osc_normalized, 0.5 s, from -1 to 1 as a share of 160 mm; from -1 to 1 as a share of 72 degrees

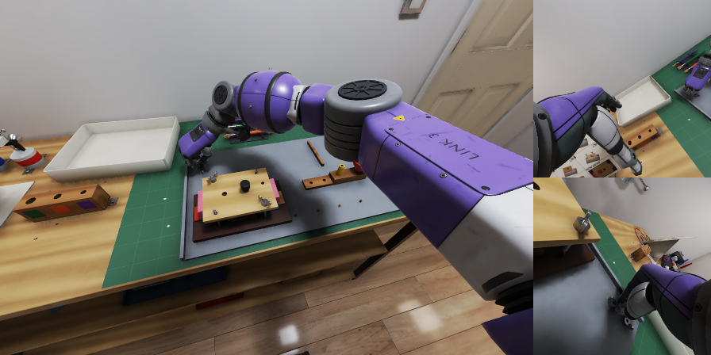R 619 75 28, 24 12 -96, -29 96 5, 0, tips 15 42 124, 16 55 125, 6 44 69, -10 40 61. L 477 353 328, 0 0 -100, -100 0 0, 96, tips 15 12 123, 21 -106 124, 4 -106 125, -13 -107 122. Base. Head -14 48. Camera 177 -19 424, 65 -16 -74, -24 -97 0

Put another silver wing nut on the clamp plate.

[-0.001, 0.000, 0.115, 0.000, 0.000, 0.000, 1.00, 0.000, 0.000, 0.000, 0.000, 0.000, 0.000, 0.000, 0.001, -0.030, 0.000, 0.006, -0.020, 0.000, 0.000, 0.000, 0.000, 0.000, 0.000, -1.00, 0.000, 0.000, 0.000, 0.000, 0.000, 0.000, 0.000, 0.000, 0.000, 0.000, 0.000, 0.000, 0.000, 0.000, 0.000, 0.000, 0.000]
